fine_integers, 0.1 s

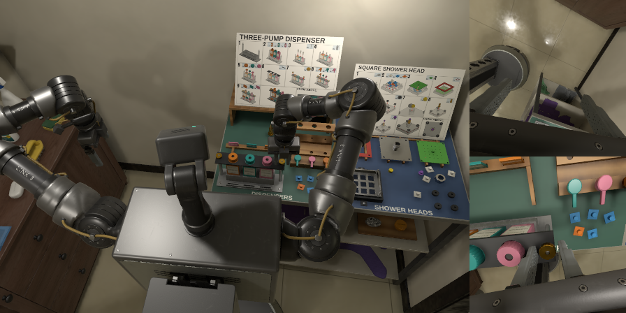R 493 -189 992, 0 0 -100, 7 -100 0, 33. L 380 420 1166, 0 0 -100, 99 16 0, 110. Base. Camera -260 -150 2057, 58 11 -81, 11 -99 -6
49346,-18850,99199,31358,1177,-36,3343,38026,42020,116626,20408,23881,26,11000,0,0,0

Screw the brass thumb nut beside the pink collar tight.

49372,-18837,99174,29949,9342,-18,3343,38028,42024,116626,20410,23881,30,11000,12,0,2
